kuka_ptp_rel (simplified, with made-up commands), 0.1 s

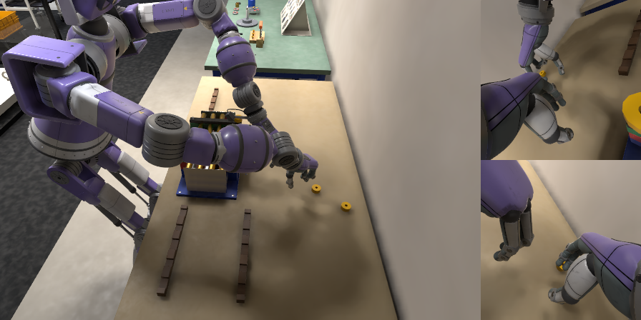R joints 105 29 -102 55 108 -36 -23, 670 -146 77, 0 0 -100, 76 65 0, 43, tips 15 18 124, 24 76 126, 7 76 126, -10 40 66. L joints 128 4 -139 82 69 -20 67, 569 -62 85, -1 1 -100, -80 60 1, 42, tips 15 -18 124, 24 -76 125, 6 -75 125, -10 -40 66. Torso joints 448. Base. Camera 545 -822 784, -6 73 -68, 100 8 0

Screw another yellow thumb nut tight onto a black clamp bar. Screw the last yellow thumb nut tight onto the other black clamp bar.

R: PTP_REL {A1 -0.05, A2 -0.01, A3 -0.06, A4 0.06, A5 -0.05, A6 0.07, A7 0.08}
R: GRIP(42.9)
L: PTP_REL {A1 -2.27, A2 0.06, A3 2.70, A4 -1.04, A5 -2.55, A6 -4.01, A7 3.10}
L: GRIP(42.1)
